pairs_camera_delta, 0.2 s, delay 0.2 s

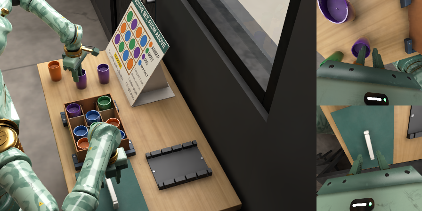R -150 234 1369, -1 70 71, 94 -23 24, 40. L -321 -115 1767, -1 70 71, -31 68 -67, 20. Base. Camera 1258, 2 -70 -71

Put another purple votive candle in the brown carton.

R: position x=+0 y=+0 z=+0 | L: position x=+0 y=+0 z=+0 rotation rx=+0.1 ry=+0.1 rz=-0.1 grip=-20
